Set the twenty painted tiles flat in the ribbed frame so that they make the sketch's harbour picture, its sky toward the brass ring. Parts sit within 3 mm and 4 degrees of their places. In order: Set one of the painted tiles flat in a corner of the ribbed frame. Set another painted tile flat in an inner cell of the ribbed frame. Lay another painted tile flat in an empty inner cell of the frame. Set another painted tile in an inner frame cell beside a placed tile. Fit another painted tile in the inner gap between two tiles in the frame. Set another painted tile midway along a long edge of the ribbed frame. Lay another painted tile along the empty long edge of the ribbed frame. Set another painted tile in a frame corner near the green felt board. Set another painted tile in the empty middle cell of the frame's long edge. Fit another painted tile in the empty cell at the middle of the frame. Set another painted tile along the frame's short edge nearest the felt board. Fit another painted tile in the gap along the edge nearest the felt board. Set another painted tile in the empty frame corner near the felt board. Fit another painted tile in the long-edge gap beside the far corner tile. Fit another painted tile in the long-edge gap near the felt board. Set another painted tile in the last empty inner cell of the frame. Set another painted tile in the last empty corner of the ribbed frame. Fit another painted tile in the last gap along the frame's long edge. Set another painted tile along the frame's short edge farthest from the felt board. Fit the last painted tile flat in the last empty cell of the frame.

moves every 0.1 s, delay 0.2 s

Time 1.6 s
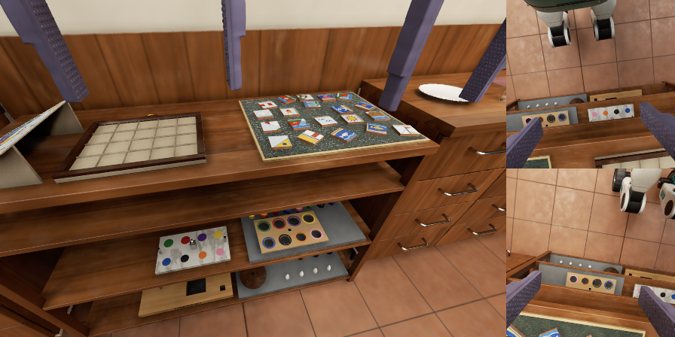C538 R562529325500600500403500477128e605481266 L478517302500600500403500477128e434468244 E487539

hold
R500498500 L500498500
R500493500e500493500 L500493500e500493500
R500487500e500486500 L500487500e500486500
R500481500e500481500 L500481500e500481500
R500476500e499479500 L500476500e501480501
R500474500e498478500 L500475500e502479501
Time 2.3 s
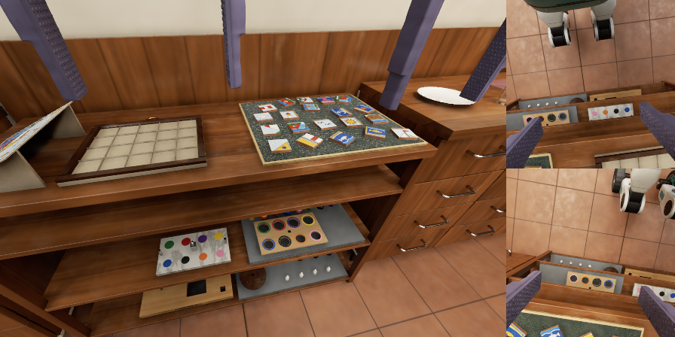C538 R562528325500600500403500477128e605482266 L478516302500600500403500477128e434469244 E487539

R500478500e499479500 L500478500e501480500
R500480500e500480500 L500480500e500480500
R500480500e500480500 L500480500e500480500
R500480500e500480500 L500480500e500480500
R500481500e500480500 L500480500e500480500
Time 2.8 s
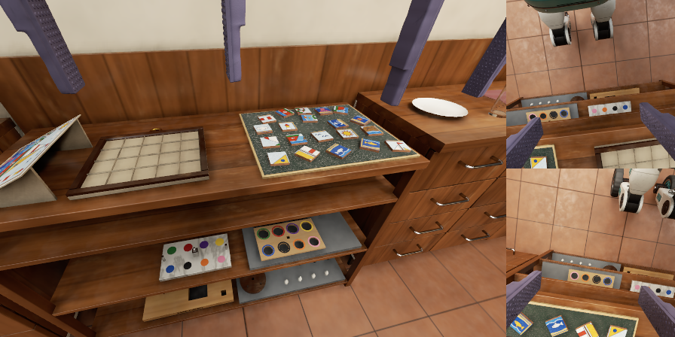C538 R562527325500600500403500477128e604482266 L478515302500600500403500477128e435469244 E487539

R500481500e500480500 L500481500e499480500
R500481500e501480500 L500481500e499480500
R500479500e500480500 L500480500e500479500
R500479500e500480500 L500479500e500479500
R500481500e500480500 L500480500e500479500
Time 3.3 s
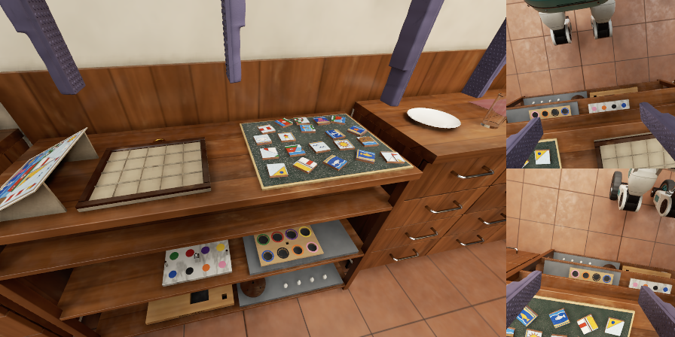C538 R562527325500600500403500477128e604482266 L478515302500600500403500477128e435469244 E487539

R500484500e501481500 L500483500e499480500
R500488500e502483500 L500488500e498481499
R500494500 Le498489499
hold
hold
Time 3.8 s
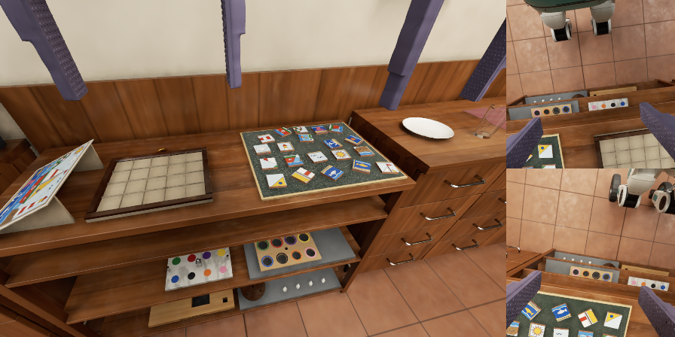C538 R562528325500600500403500477128e605481266 L478516302500600500403500477128e434468244 E487539

hold
hold
L497500498
L493503496e488502500
L482508490e473503496
L470512485e464502487
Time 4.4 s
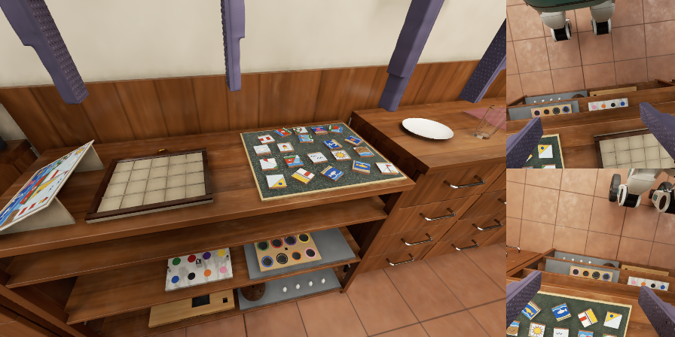C538 R562529325500600500403500477128e605481266 L478517302500600500403500477128e433468243 E487539

L461516479e455505482
L457519476e449511482
L455520476e447518483
L454520476e450522482
L454519475
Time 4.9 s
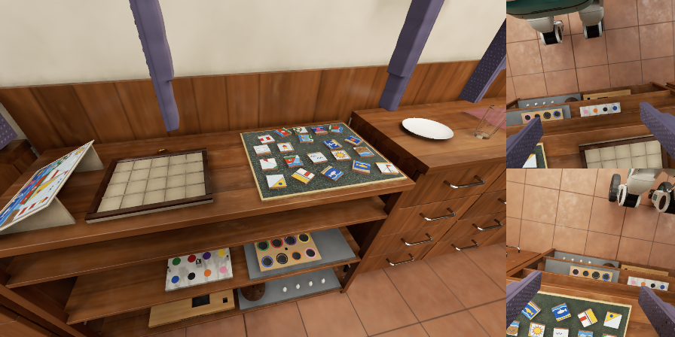C538 R562529325500600500403500477128e605481266 L461524292500600501403500477128e412471237 E487539

L455519475
L455520476e459532478
L454520476
L454520476
L454519475
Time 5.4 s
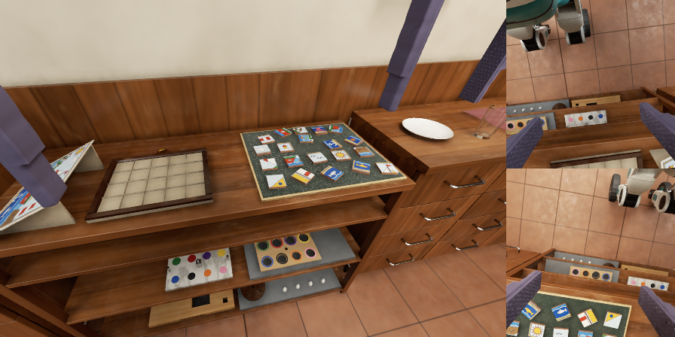C538 R562529325500600500403500477128e605481266 L436535279501600501403501477128e387486224 E487539

L455519475
L456519476
L460517479
L466514482e490532479
L477509488e496517483
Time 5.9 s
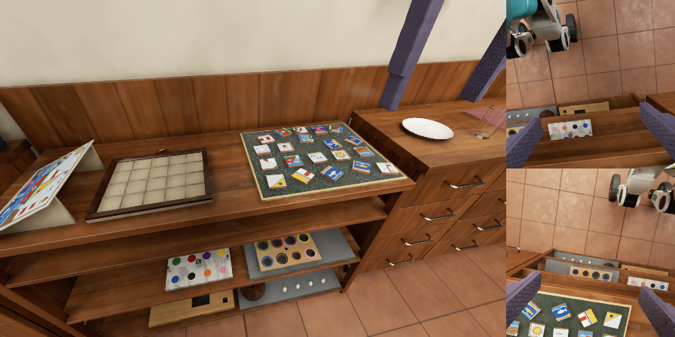C538 R562529325500600500403500477128e605481266 L414545267501600501403501477128e370509209 E487539

L488505494e500504489
hold
L499500500
hold
hold
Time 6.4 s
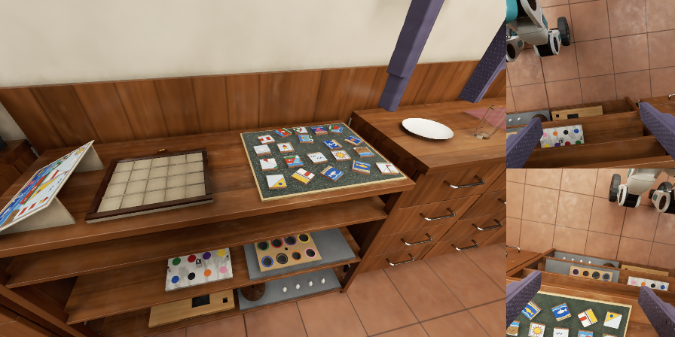C538 R562529325500600500403500477128e605481266 L401551260500600500403500477128e368519201 E487539

hold
B506500499
B517500498
B531500496
B543500494
B552500492
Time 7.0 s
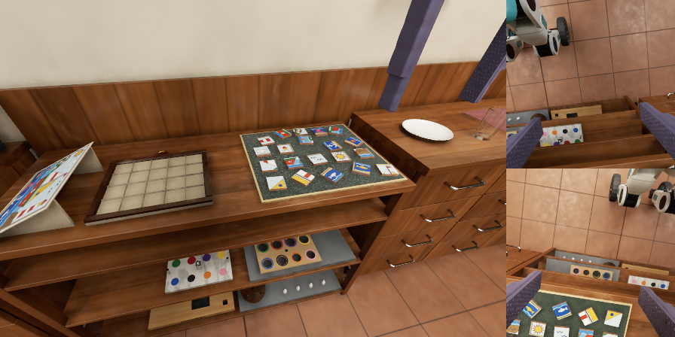C538 R562529325500600500403500477128e604481268 L401551260500600500403500477128e367518204 E487539

B558499492
B561499491
B562499491
B560500491
B555500493
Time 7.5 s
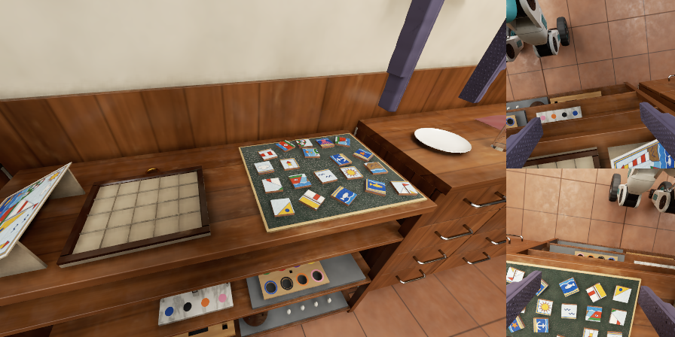C538 R562529325500600500403500477128e604481269 L401551260500600500403500477128e367518206 E487539

B547500494
B537500495
B525500496
B512500498
B502500505
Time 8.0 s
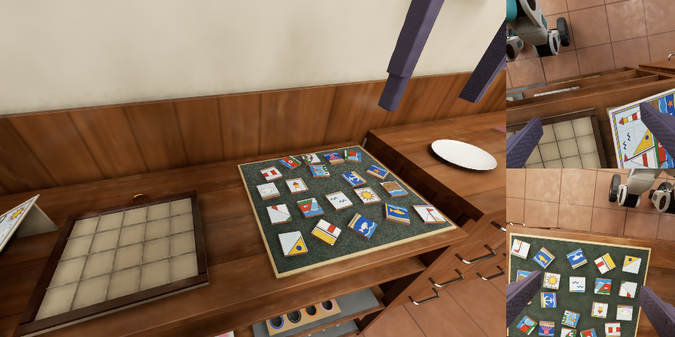C539 R562529325500600500403500477128e605481266 L401551260500600500403500477128e368518201 E487539

B498500517
B499500533
R498500501 L499500500 B500500547
B501500558
L499500499 B501500566
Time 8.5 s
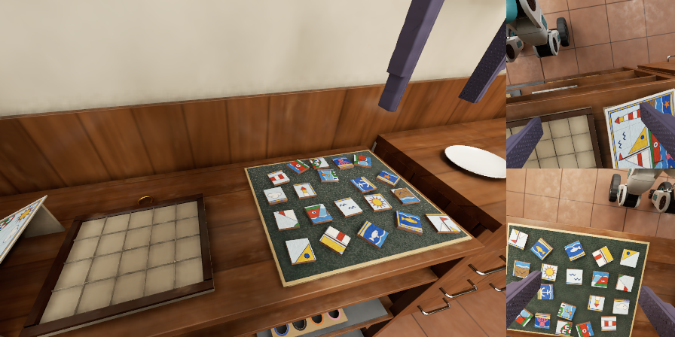C538 R562529325500600500403500477128e605481266 L401551260500600500403500477128e368518202 E487539

B500500570
B500500570
R500500500 L500500499 B500500566
B500500559
B500500549
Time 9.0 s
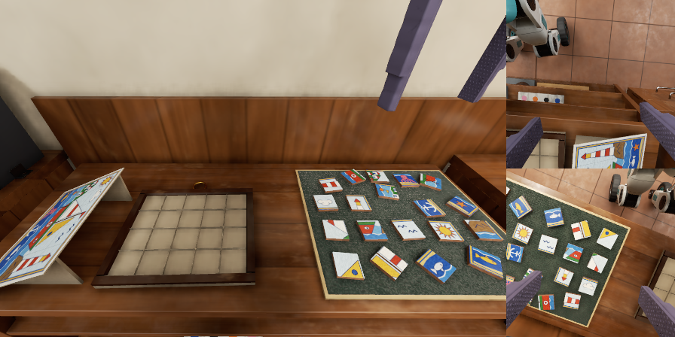C538 R562529325500600500403500477128e605481266 L401551260500600500403500477128e368519201 E487539

L501500501 B500499536
R501500500 B500499521
hold
R502500500
L500500501
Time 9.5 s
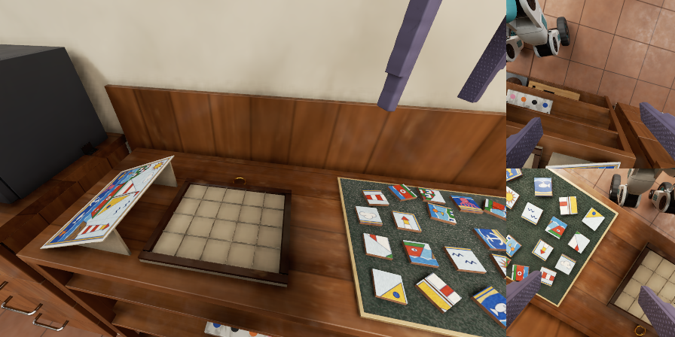C538 R562529325500600500403500477128e604481267 L401551260500600500403500477128e368519201 E487539

hold
L500500500
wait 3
E495504
E475516
E450533
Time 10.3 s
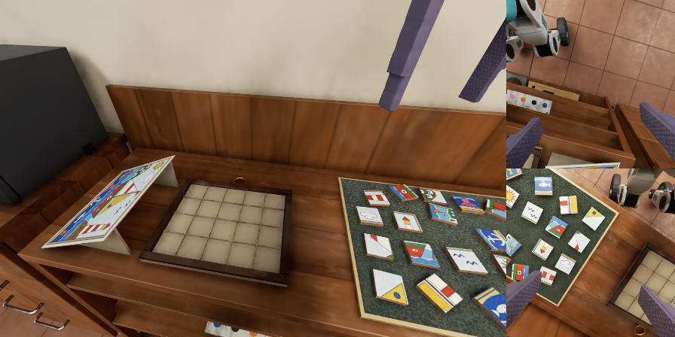C538 R562529325500600500403500477128e605481266 L401551260500600500403500477128e368518202 E487539

E434543
E440540
hold
hold
hold
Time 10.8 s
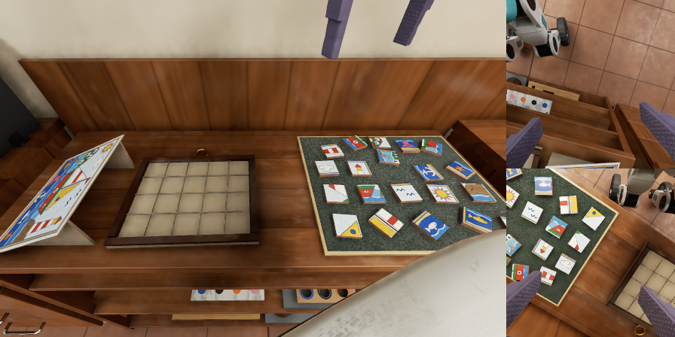C547 R538526339500600500411500455128e593478291 L396548238500600500411500455128e378515173 E474548

hold
hold
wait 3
R502500501500501500500
R506500503501504499500
R511499505502507499500
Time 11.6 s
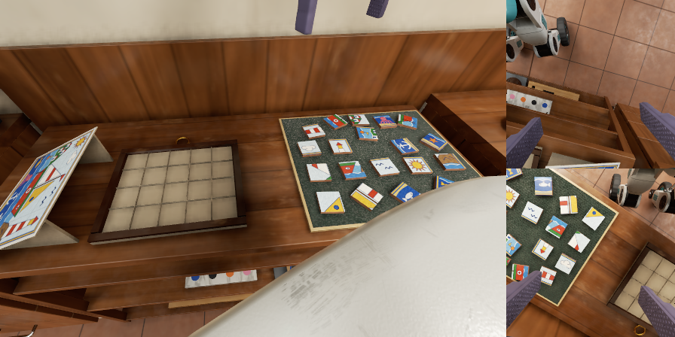C550 R532525341500600500414500450128e589477298 L396547232500600500414500450128e382514167 E470550

R516499506503510499500e507498491
R521499508504513499500e508498488
R527499510505517498500e510499487
R532499510505520498500e512499486
R537500510505522499500e514500484
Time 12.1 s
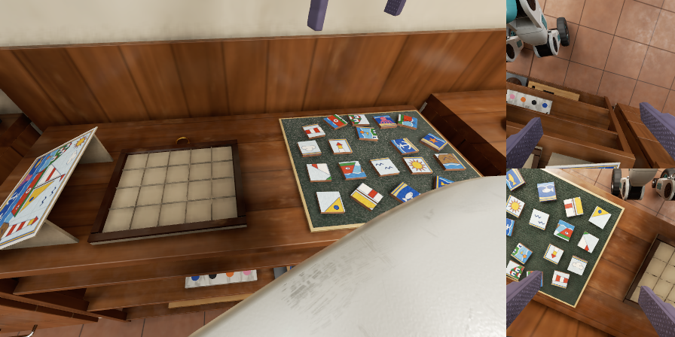C550 R538524344502600504407503464128e592477294 L396547232500600500414500450128e382514167 E470550

R541501510506524499500e516501482
R546501509506526499500e516502480
R550502506506528499500e517504478
R554505504506530500500e519507477
R556508501506531501500e520509476
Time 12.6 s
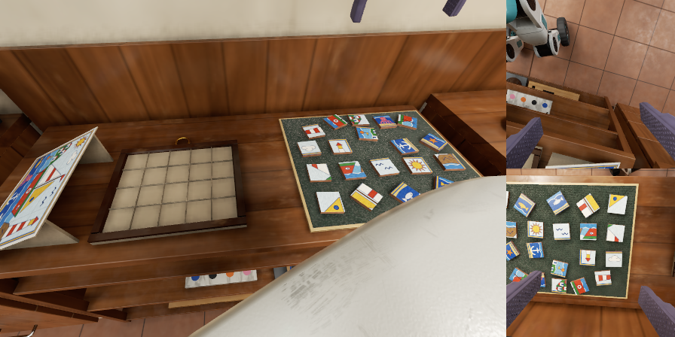C550 R560525350507599512400506507128e600478285 L396547232500600500414500450128e382515166 E470550

R557512498506532501500e520511476
R558516495505532502500e520513476
R557520492504532503500e520515477
R554525489504532503500e519518478
R550530487503532503500e518520479
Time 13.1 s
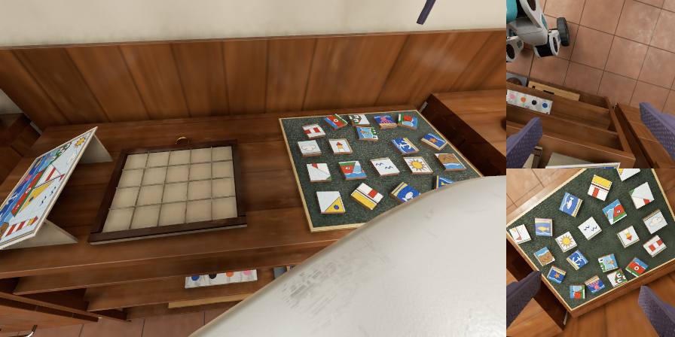C550 R590530350513598517421500562128e612483272 L396547232500600500414500450128e382514167 E470550

R546534485502531504500e517522481
R541538483501529505500e517524482
R535541483500528505500e515525484
R528543483499526504500e514527487
R522544484499524504500e513529489
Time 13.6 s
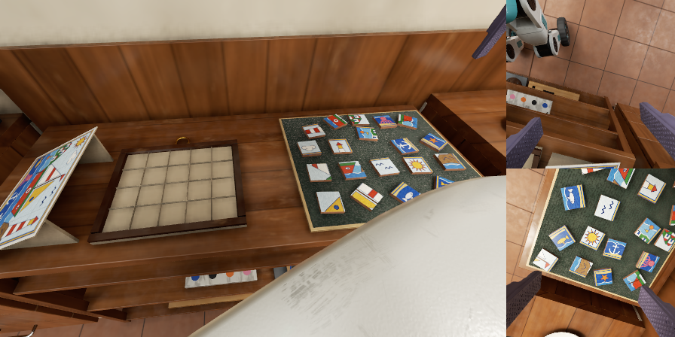C550 R617547343513598514470491595128e622496261 L396547232500600500414500450128e382515166 E470550

R516544486499523505500e511527490
R511543486498521505500e509526493
R506542488498518504500e507524494
R502539490498516503500e506523496
R498536491498515503500e505522498
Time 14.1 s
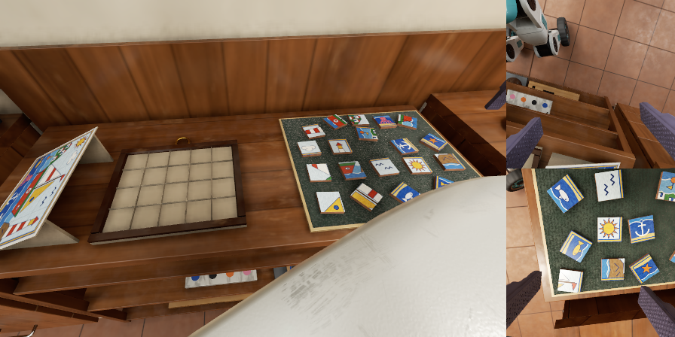C550 R628572334508599507516492598128e629511255 L396547232500600500414500450128e382515167 E470550

R496533492498513504500e504521499
R495529493498510503500e504521499
R494525495499508502500e503518498
R493521496499507502500e501512501
R494517497499506502500e501511500
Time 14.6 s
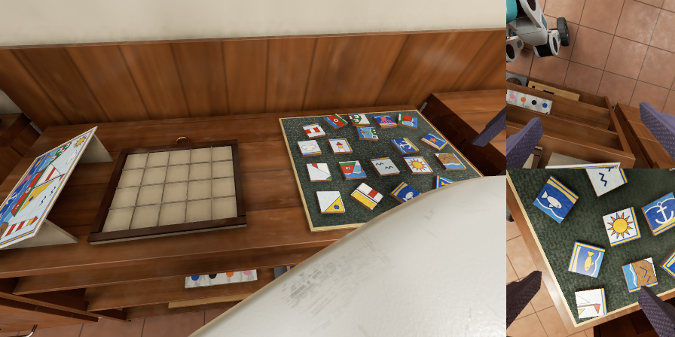C550 R627589330503600502540497592128e632523253 L396547232500600500414500450128e382514166 E470550

R495512498499504501500e501509501
R497508499499503501500e501506500
Re500501501
hold
hold
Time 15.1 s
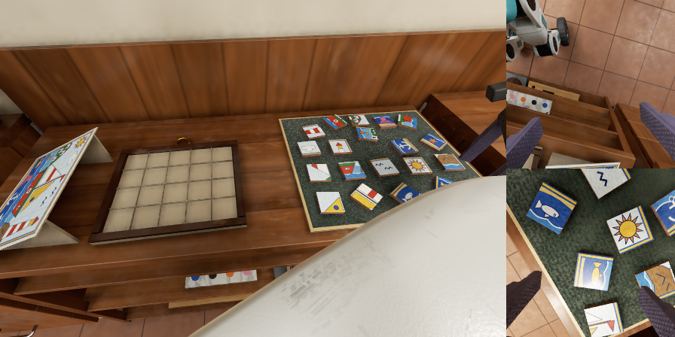C550 R624600328500600500551500586128e632529253 L396548232500600500414500450128e382515166 E470550

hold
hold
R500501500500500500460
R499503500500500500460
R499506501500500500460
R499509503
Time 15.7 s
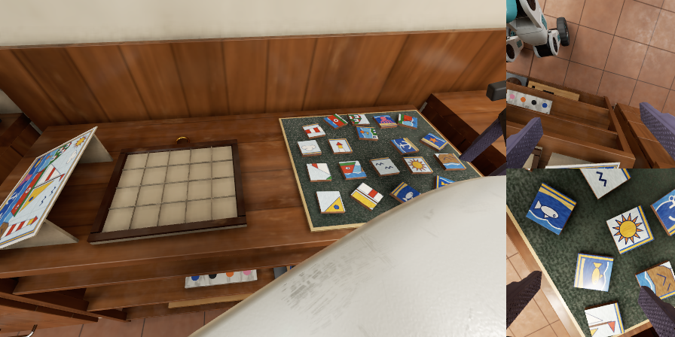C550 R624599328500600500551500586128e632528254 L396547232500600500414500450128e382514167 E470550

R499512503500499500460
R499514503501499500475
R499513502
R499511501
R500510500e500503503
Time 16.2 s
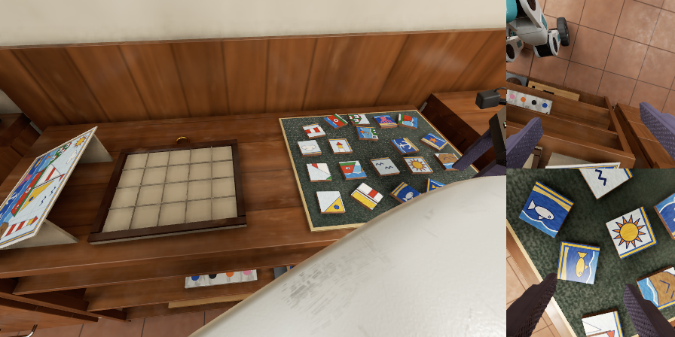C550 R623605329500600500550500587088e632528255 L396547232500600500414500450128e382514167 E470550

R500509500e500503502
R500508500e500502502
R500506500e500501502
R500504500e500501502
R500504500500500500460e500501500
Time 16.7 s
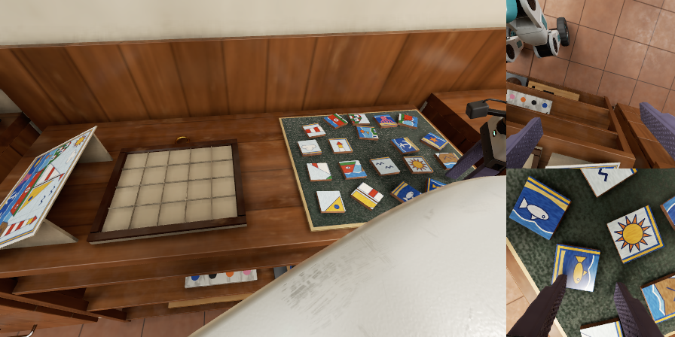C550 R623610329500600500550500587063e632529256 L396547232500600500414500450128e382514167 E470550

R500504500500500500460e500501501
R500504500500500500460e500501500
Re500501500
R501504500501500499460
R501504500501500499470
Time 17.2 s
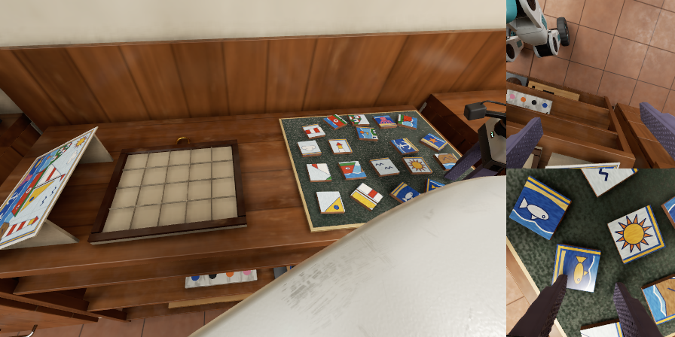C550 R623611329500600499550501587062e632530257 L396547232500600500414500450128e382515167 E470550

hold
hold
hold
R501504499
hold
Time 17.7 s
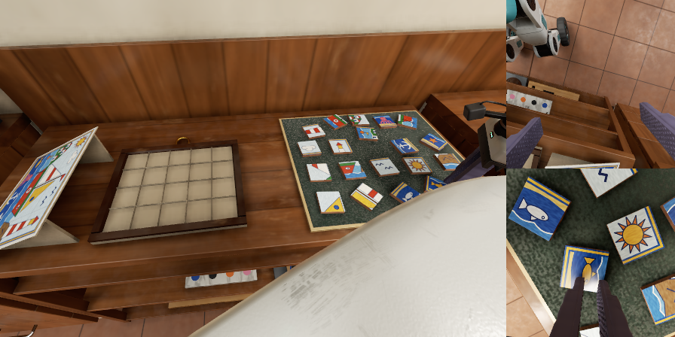C550 R623611330500600501550499587006e632530256 L396548232500600500414500450128e382514167 E470550

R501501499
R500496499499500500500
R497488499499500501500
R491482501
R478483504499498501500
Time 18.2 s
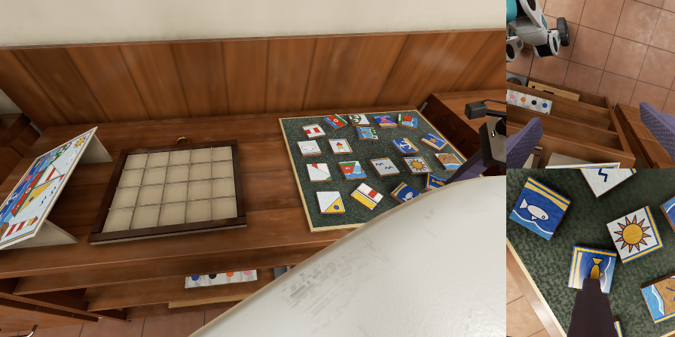C550 R623609329500600500550500587000e632529256 L396547232500600500414500450128e382514166 E470550

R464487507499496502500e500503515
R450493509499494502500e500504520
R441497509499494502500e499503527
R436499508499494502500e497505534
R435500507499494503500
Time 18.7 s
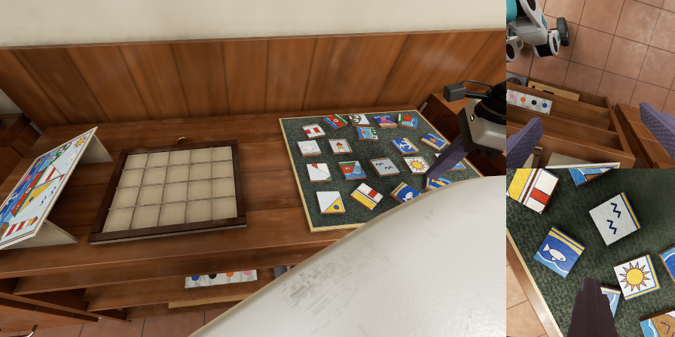C550 R608602332498600499545502589000e632529261 L396547232500600500414500450128e382514167 E470550

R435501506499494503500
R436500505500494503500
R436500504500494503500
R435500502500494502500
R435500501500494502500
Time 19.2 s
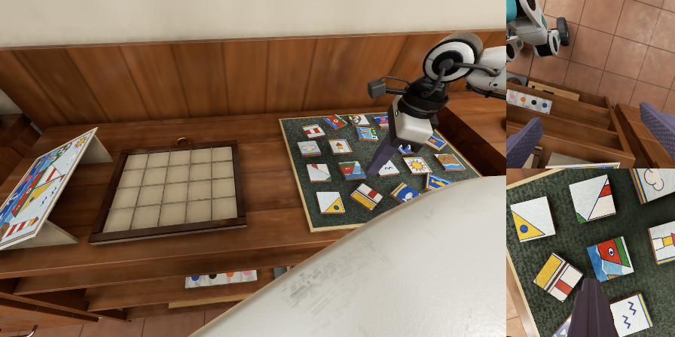C550 R569603336494600497533505594000e628532283 L396548232500600500414500450128e382515166 E470550

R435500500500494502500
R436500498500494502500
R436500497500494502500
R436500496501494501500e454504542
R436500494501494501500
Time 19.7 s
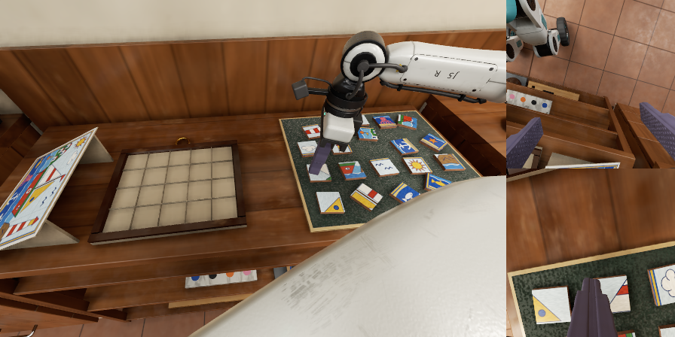C550 R534603335492600496522506597000e612536310 L396548232500600500414500450128e382515166 E470550

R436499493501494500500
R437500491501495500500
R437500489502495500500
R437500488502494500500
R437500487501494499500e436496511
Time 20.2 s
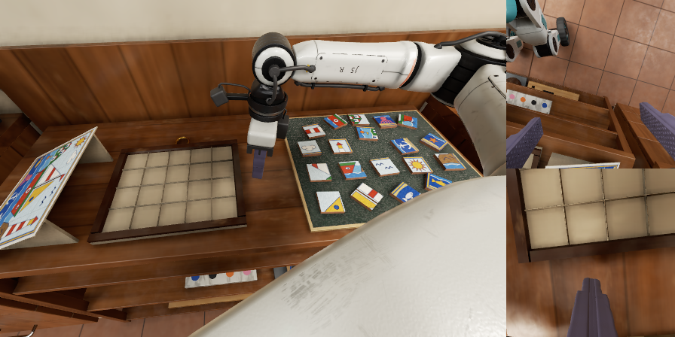C550 R499602331493600496512505599000e582538330 L396547232500600500414500450128e382514166 E470550

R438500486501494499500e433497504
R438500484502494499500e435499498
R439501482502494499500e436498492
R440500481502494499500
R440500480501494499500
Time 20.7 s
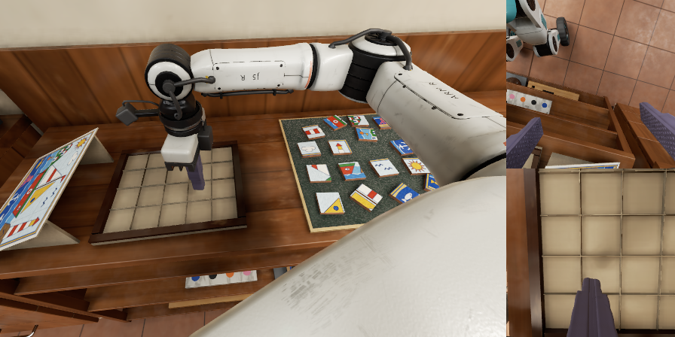C550 R465603323497600498501502600000e545538334 L396548232500600500414500450128e382514166 E470550

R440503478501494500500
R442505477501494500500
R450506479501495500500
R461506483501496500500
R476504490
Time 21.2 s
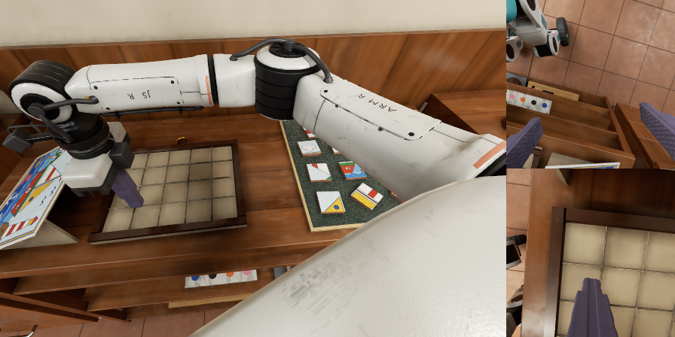C550 R433604311500600499490501600000e511537321 L396547232500600500414500450128e382514167 E470550

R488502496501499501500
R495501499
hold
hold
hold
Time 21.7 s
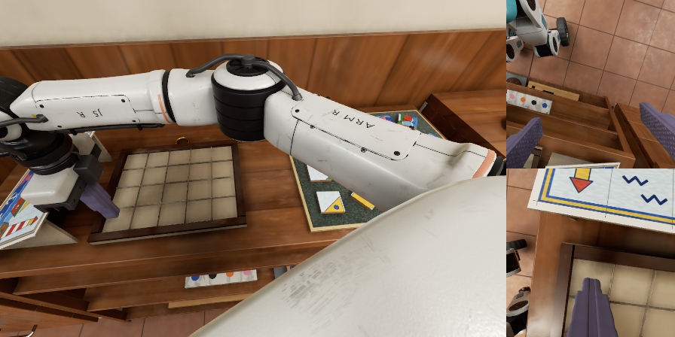C550 R424605307500600500488500599000e499537311 L396547232500600500414500450128e382514167 E470550

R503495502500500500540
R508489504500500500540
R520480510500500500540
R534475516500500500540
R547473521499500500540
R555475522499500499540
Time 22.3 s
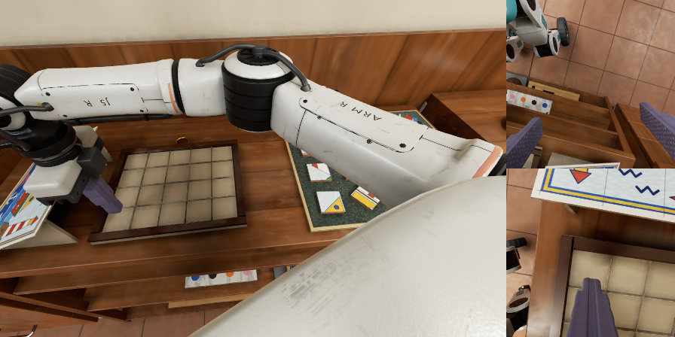C550 R428600309500600501487499599008e503535315 L396547232500600500414500450128e382514167 E470550

R559482523500500499540
R561491522500500499522
R563497520499500499500
R563499518
R563500517
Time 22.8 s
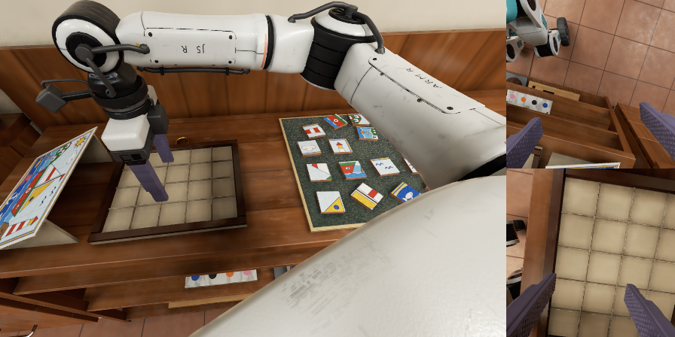C550 R457590321499600501487499599090e531530331 L396547232500600500414500450128e382514167 E470550

R563501516
R563501514
R564501513
R565501511
R565500509
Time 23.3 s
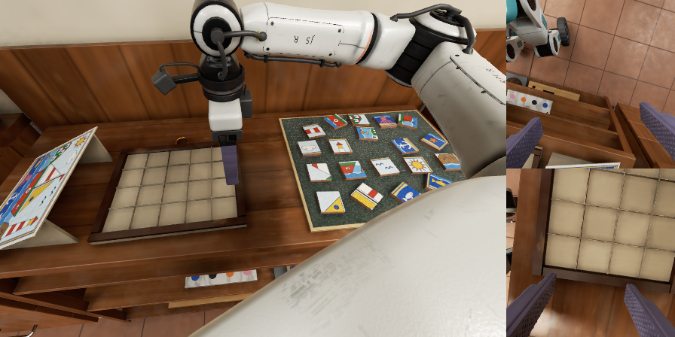C550 R491589330499600501487499599090e566532334 L396547232500600500414500450128e382514166 E470550

R564500508
R564500507
R564500505
R564501504
R564500503
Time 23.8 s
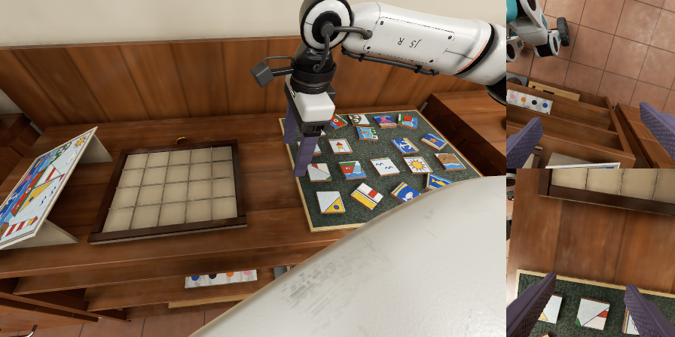C550 R526589335499600500487499599090e599533321 L396547232500600500414500450128e382514166 E470550

R565500501
R565500499
R564500498
R564500497e521501452
R564500496e516504454
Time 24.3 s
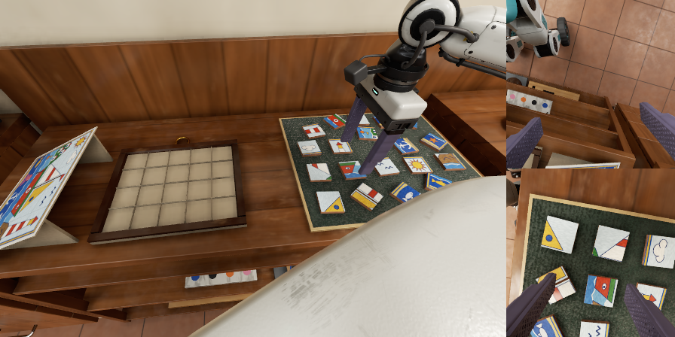C550 R561589337499600500487500599090e623533294 L396547232500600500414500450128e382514167 E470550

R564501495e512503456
R564502493e508501459
R563505492e505500464
R561508491e503501468
R554510491e502501475
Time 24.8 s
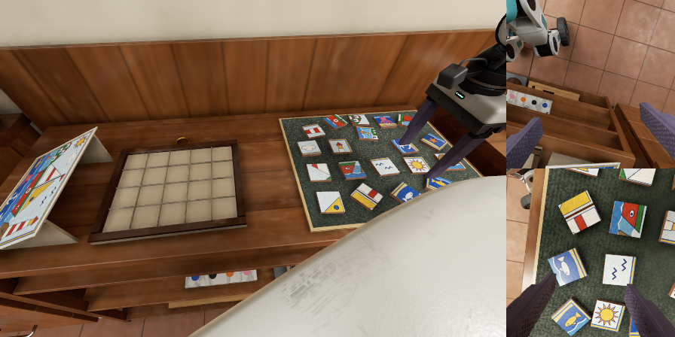C550 R596590334499600500487500599090e632534268 L396547232500600500414500450128e382514167 E470550

R543509493e500500483
R527506496e501499491
R513503498e500500496
R504501499
hold
